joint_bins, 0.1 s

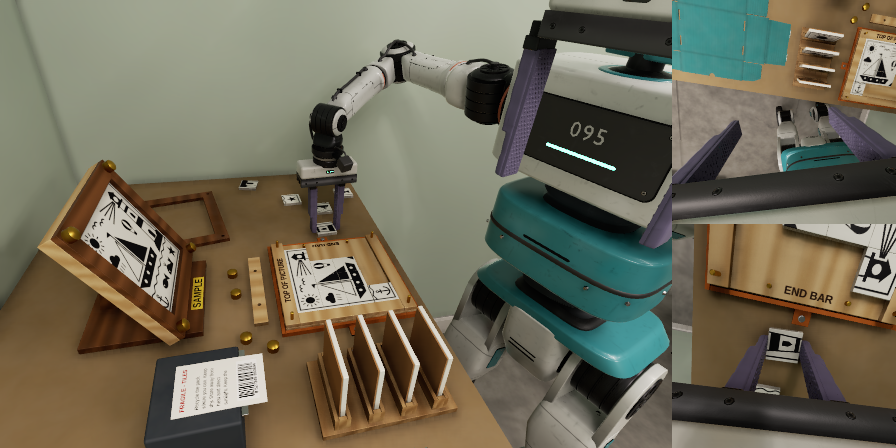R joints 79 98 -96 124 82 -75 -49, 291 -435 877, 0 0 -100, 97 -23 0, 47. L joints 143 28 -104 95 138 -98 66, 358 105 1237, 0 0 -100, 0 -100 0, 128. Torso joints 388. Base. Camera 708 259 1391, -46 -71 -53, -85 52 5

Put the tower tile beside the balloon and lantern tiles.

130 129 131 129 131 124 127 74 128 128 128 128 128 128 128 255 128 128 128 128
